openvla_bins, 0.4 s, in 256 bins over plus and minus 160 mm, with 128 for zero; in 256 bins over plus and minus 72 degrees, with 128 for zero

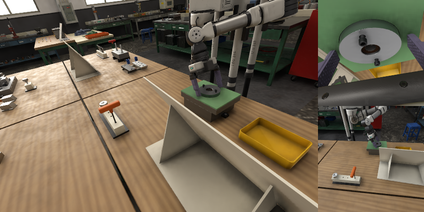R 216 -73 657, 31 94 15, 88 -35 33, 110. Base. Camera 429, -11 -82 -56

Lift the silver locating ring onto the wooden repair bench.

128 128 128 128 128 128 162 128 128 128
